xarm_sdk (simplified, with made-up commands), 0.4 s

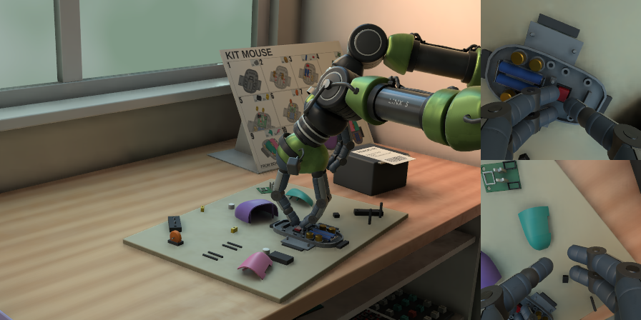R 467 -1 93, 1 0 -100, -60 -80 0, 15, tips 0 -16 145, 12 15 147, -12 15 146. L 423 143 34, -4 1 -100, 96 27 -4, 4, tips 0 11 145, 12 -10 146, -12 -10 146. Base. Camera -137 1069 457, 58 -77 -29, -79 -61 3
right.set_servo_cartesian([467.2, -1.4, 92.8, -179.9, -0.3, -36.6])
right.set_gripper_position(99)
right.move_thumb(0.0, -16.4, 145.5)
right.move_index(11.5, 15.2, 146.8)
right.move_middle(-11.5, 15.5, 146.4)
left.set_servo_cartesian([423.5, 143.0, 33.6, -177.7, -1.2, 105.7])
left.set_gripper_position(27)
left.move_thumb(0.0, 11.3, 145.1)
left.move_index(11.5, -10.0, 146.3)
left.move_middle(-11.5, -9.5, 146.0)
base.move(0.0, 0.0, 0.0)

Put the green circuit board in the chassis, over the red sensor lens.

right.set_servo_cartesian([467.3, -1.4, 92.8, -180.0, -0.3, -36.6])
right.move_thumb(0.0, -16.0, 145.4)
right.move_index(11.5, 15.1, 146.0)
right.move_middle(-11.5, 15.6, 146.4)
left.set_servo_cartesian([423.2, 143.1, 39.2, -177.8, -1.1, 105.7])
left.set_gripper_position(41)
left.move_thumb(0.0, 12.0, 145.2)
left.move_index(11.5, -11.2, 146.5)
left.move_middle(-11.5, -10.9, 146.1)
base.move(0.1, -0.2, 0.0)
